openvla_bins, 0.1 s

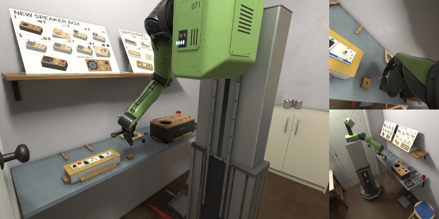R -188 190 935, 21 85 48, -47 -34 81, 0, tips 18 36 106, 20 52 108, 6 44 63, -10 42 56. Base. Camera 1271, 3 -97 -25

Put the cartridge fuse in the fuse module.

128 127 128 128 128 128 0 128 128 128 128 128 128 128 128 128 128 128 128 128 128 128
